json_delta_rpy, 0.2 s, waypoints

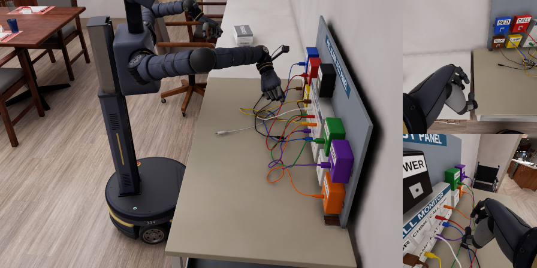R 624 -430 202, 44 -31 -85, -32 -93 17, 15, tips 17 26 107, 17 68 108, 7 43 71, -10 40 65, -22 40 57. L 437 251 224, 4 -50 -87, -100 -7 0, 13, tips 17 -27 107, 17 -67 107, 6 -43 74, -10 -40 66, -21 -39 59. Base. Camera 173 -1664 941, 7 82 -57, 99 -12 -4

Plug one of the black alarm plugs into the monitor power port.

{"right": {"position": {"x": -11.8, "y": 3.6, "z": -59.0}, "rotation": {"roll": 4.4, "pitch": -1.4, "yaw": -3.5}, "grip": 0.16, "thumb": {"thumb_x": 0.0, "thumb_y": -0.4, "thumb_z": -1.1}, "index": {"index_x": -0.1, "index_y": 0.6, "index_z": -0.1}, "middle": {"middle_x": -1.0, "middle_y": 0.1, "middle_z": 2.8}, "ring": {"ring_x": -0.1, "ring_y": 0.0, "ring_z": 0.4}, "little": {"little_x": 0.1, "little_y": 0.1, "little_z": 0.7}}, "left": {"position": {"x": -0.2, "y": 0.1, "z": 0.0}, "thumb": {"thumb_x": -0.1, "thumb_y": 0.0, "thumb_z": 0.0}, "index": {"index_x": -0.1, "index_y": -0.1, "index_z": 0.0}, "middle": {"middle_x": -0.1, "middle_y": 0.0, "middle_z": 0.1}, "little": {"little_x": -0.5, "little_y": 0.7, "little_z": -0.7}}}
